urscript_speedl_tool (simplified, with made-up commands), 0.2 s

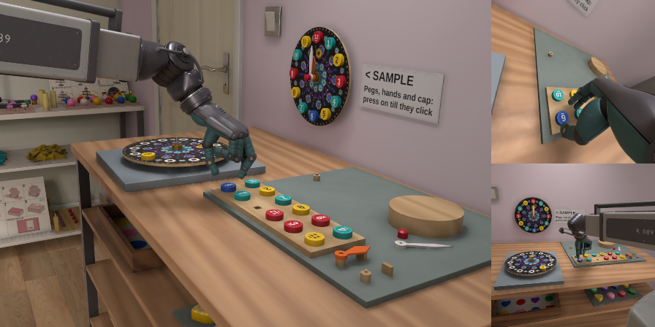R -28 287 958, -1 100 -1, 98 1 -19, 39, tips 15 21 122, 24 75 123, 6 74 123, -9 31 78, -19 33 70. Base. Camera 350, 1 27 96, 100 -2 0

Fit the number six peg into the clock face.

speedl(in_tool([-0.003, -0.003, 0.033, 0.00, 0.00, 0.00]), a=5)
rq_move(149)
set_thumb([0.000, 0.000, 0.000])
set_index([0.000, 0.000, 0.000])
set_middle([0.000, 0.000, 0.000])
set_ring([0.000, 0.000, 0.000])
set_little([0.000, 0.000, 0.000])
set_base([0.000, 0.000, 0.00])
